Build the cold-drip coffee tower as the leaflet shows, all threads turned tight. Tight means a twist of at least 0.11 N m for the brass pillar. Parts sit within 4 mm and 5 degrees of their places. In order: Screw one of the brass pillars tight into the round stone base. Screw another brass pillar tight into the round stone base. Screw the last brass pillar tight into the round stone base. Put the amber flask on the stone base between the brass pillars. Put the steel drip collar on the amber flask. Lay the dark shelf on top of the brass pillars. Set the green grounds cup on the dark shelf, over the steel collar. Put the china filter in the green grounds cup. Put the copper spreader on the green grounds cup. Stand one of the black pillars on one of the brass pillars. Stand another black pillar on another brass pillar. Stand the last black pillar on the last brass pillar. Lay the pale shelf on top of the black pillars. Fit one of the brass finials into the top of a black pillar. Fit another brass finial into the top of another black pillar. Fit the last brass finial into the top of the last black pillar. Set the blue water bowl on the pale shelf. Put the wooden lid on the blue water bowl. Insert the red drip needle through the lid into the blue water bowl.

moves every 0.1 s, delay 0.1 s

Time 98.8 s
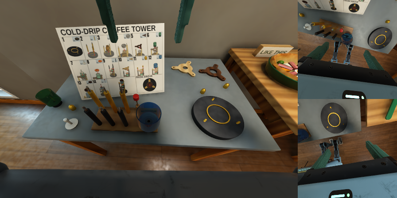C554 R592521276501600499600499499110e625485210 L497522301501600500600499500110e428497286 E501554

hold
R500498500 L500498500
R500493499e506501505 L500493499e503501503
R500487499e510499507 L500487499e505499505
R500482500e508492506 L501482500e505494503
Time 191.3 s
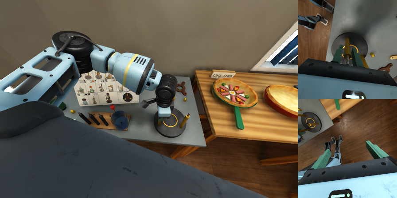C552 R607525257500600499594500466110e621493185 L514614313501600500498500600028e441536326 E520552

L499463499e498476497
L500466500
L500474500
L500485500
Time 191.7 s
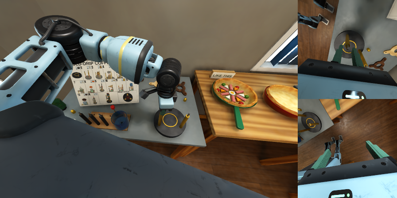C552 R607525257500600499594500466110e621494185 L514598313501600500498500600028e439528325 E520552

hold
L500500500
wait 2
B505504500
B513510500
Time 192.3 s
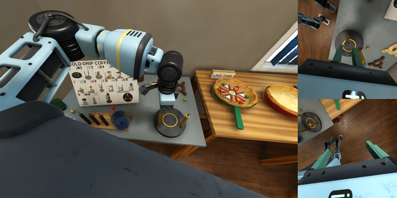C552 R607525257500600499594500466110e621494186 L514597313500600501498499600028e439528326 E520552

B522517500
B531523500
B538528499
B542531499
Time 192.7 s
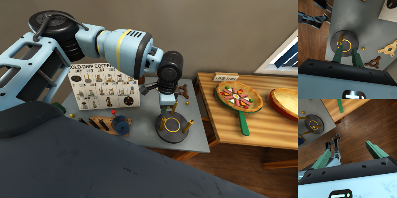C552 R607525257500600499594500466110e620494188 L514597313500600501498499600028e439528328 E520552

B543533500
B543533500
B542532499
B538528499
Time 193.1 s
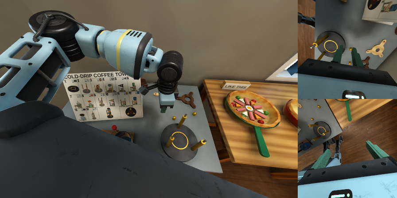C552 R607525257500600499594499466110e621494185 L514597313501600500498500600028e440528325 E520552

B532524500
B525519500
B517512500
B508506500
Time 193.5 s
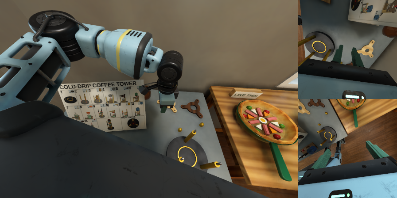C552 R607525257500600499594499466110e621493185 L514597313501600500498500600028e439527325 E520552

hold
hold
hold
hold
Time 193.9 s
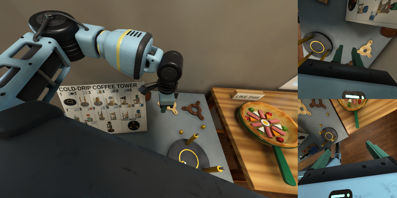C552 R607525257500600499594500466110e621494185 L514597313500600500498500600028e439528325 E520552

hold
hold
hold
L503502511500489500540
